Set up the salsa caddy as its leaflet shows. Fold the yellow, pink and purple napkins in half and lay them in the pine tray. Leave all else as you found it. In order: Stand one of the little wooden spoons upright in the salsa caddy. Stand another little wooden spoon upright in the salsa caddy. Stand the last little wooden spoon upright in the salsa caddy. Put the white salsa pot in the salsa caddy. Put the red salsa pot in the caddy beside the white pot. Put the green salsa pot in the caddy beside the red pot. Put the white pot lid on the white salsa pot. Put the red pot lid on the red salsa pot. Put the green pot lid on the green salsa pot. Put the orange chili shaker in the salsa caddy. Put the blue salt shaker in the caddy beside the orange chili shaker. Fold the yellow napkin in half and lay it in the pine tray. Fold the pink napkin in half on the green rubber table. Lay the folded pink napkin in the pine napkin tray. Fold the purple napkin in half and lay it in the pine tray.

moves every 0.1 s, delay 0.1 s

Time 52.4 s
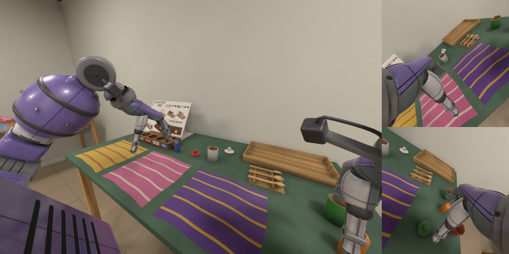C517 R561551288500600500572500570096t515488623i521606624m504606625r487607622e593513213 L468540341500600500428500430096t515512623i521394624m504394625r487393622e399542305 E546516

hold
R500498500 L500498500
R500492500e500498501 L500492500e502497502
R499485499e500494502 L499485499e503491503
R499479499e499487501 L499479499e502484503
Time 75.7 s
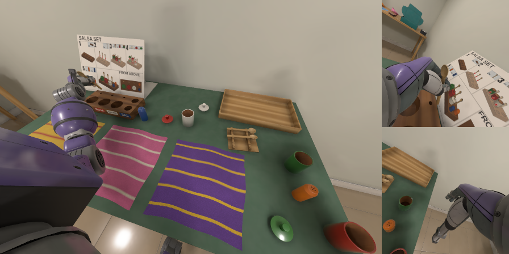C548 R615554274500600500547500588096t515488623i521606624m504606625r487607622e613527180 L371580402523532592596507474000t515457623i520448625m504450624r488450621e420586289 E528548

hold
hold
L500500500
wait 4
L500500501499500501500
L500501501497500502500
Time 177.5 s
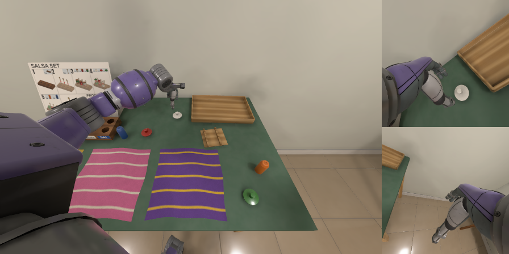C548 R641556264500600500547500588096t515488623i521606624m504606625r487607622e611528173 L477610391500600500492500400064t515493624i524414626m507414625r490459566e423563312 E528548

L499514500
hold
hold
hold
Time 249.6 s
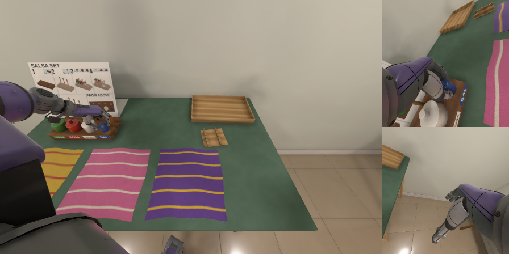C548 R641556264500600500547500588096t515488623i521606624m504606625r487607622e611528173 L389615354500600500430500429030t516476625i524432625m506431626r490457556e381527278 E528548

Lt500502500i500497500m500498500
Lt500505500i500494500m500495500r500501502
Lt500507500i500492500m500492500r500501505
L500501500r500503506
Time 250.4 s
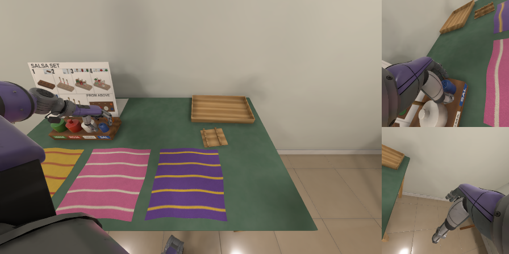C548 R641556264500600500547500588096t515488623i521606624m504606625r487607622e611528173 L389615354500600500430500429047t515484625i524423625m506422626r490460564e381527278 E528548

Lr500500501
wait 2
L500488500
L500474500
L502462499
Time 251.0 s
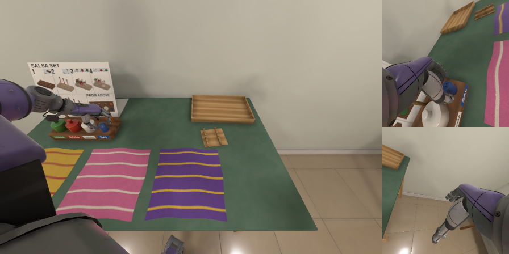C548 R641556264500600500547500588096t515488623i521606624m504606625r487607622e611528173 L389611354500600500430500429047t516485625i524423625m506422626r490460566e381527277 E528548

L507456498
L523464495499499499500
L539479492499498499500
L549491491500497500500
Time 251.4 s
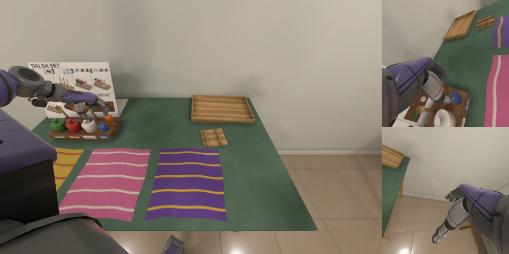C548 R641556264500600500547500588096t515488623i521606624m504606625r487607622e611528173 L399595352500600499431500428047t516485625i524423625m506422626r490460566e379518269 E528548

L551497490500497500500
L551499490500497499500
L551499490500497499500
L550498490500496500500
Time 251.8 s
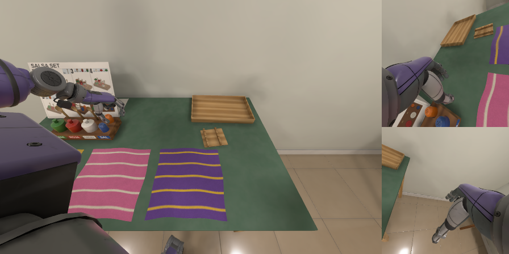C548 R641556264500600500547500588096t515488623i521606624m504606625r487607622e611528173 L418595348500600500434500425047t516485625i524422625m506422626r490460566e380513269 E528548

L551499489500496500500
L551499489500497499500
L550500489499498499500
L551500489499497499500
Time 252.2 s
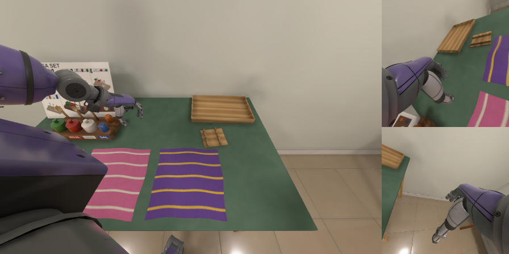C548 R641556264500600500547500588096t515488623i521606624m504606625r487607622e611528173 L442594343499600499437499422047t516485625i524422625m506422626r490460566e386505279 E528548

L549499490500496499500
L550498491501496499500
L551499491501497500500
L551499491501497500500
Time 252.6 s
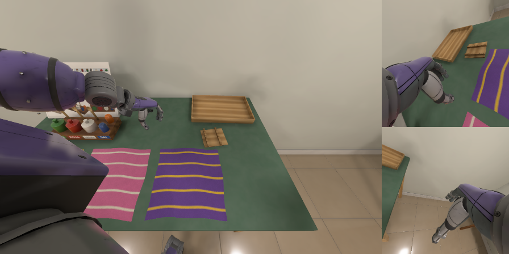C548 R641556264500600500547500588096t515488623i521606624m504606625r487607622e611528173 L464594339500600499441500419047t516485625i524422625m506422626r490460566e386522287 E528548

L551498490500497500500
L551498489500497500500e529567530
L550499489500497500500e540561530
L551500489500497500500e549555529
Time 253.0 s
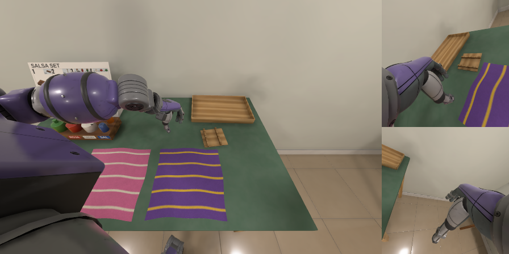C548 R641556264500600500547500588096t515488623i521606624m504606625r487607622e611528173 L484593335501600500445500416047t516485625i524422625m506422626r490460566e393543296 E528548

L551502489500497500500e555547526
L552504489500496500500e559540523
L549507489500495500500e558532517
L539508491500496500500
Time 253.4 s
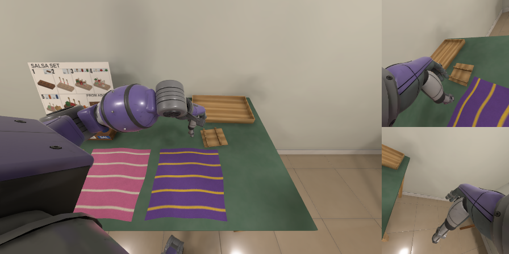C548 R641556264500600500547500588096t515488623i521606624m504606625r487607622e611528173 L508594330501600499451500413047t516485625i524422625m506422626r490460566e422567309 E528548

L528507493501497500500
L514504496
L505502499500500500500
L500500500
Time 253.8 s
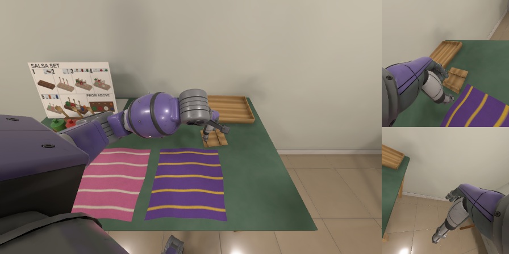C548 R641556264500600500547500588096t515488623i521606624m504606625r487607622e611528173 L516596328500600500453500412047t516485625i524422625m506422626r490460566e432571311 E528548

hold
hold
Lt499502500i499496501m500499500r500500501
Lt499510501i499488502m500493501r500502512
Lt499520500i498479500m499483501r498491538
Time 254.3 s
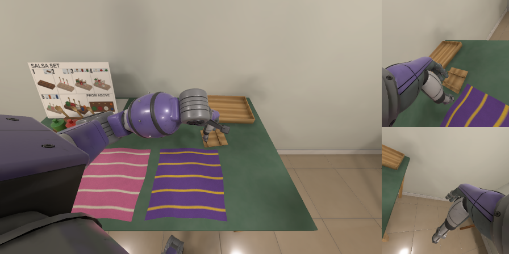C548 R641556264500600500547500588096t515488623i521606624m504606625r487607622e611528173 L515596328501600500453500412054t515488625i523417627m506420626r490461569e431571311 E528548

Lt500523498i498479498m498476500r497464552
Lt501517497i498487498m498480498r496437540
Li499492498m499489498r499444516
Lt500504499m500496499r501473501
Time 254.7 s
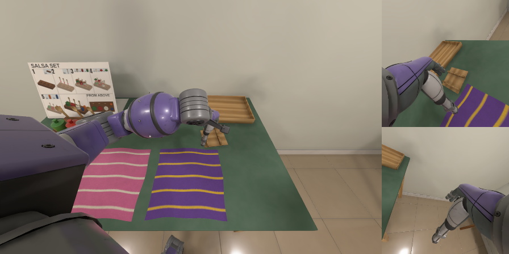C548 R641556264500600500547500588096t515488623i521606624m504606625r487607622e611528173 L515596328501600500453500412096t515510623i521396625m504396626r486413624e431571311 E528548

Lr501489498
hold
hold
R499500501
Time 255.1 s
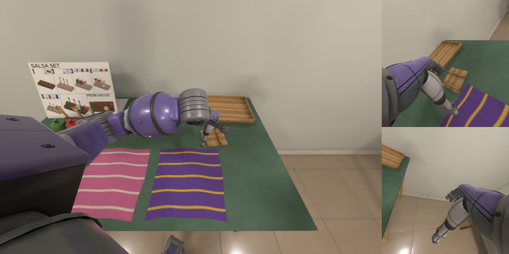C548 R641556264500600500547500588096t515488623i521606624m504606625r487607622e611528173 L515596328501600500453500412096t515512623i521394624m504394625r487394622e431571311 E528548

R497501503501501502500 Lr500499500
R494502506503502505500
R491503510505503508500
R487503514507504511500
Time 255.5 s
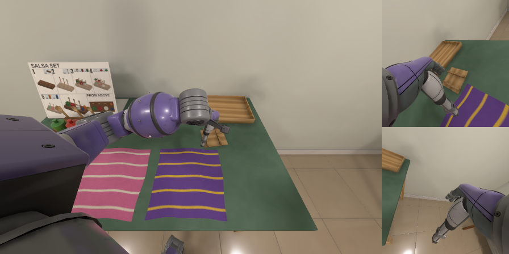C548 R638556267493600504549500587096t515488623i521606624m504606625r487607622e611528173 L515596328501600500453500412096t515513623i521394624m504394625r487393622e431571311 E528548

R483504517508505514500
R479504520509507517500
R476503523510509521500
R474501525511510524500
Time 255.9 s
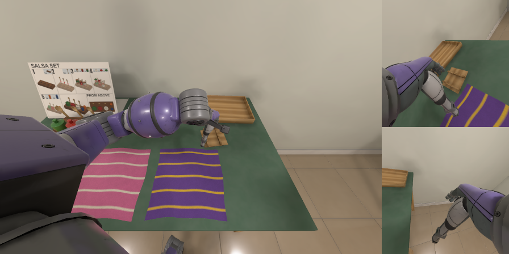C548 R630557274474595517556501583096t515488623i521606624m504606625r487607622e612529175 L515596328501600500453500412096t515513623i521394624m504394625r487393622e431571311 E528548

R471499526511511528500
R470498527510512531500
R470496528510514535500e503504507
R471493528509515539500e502503506
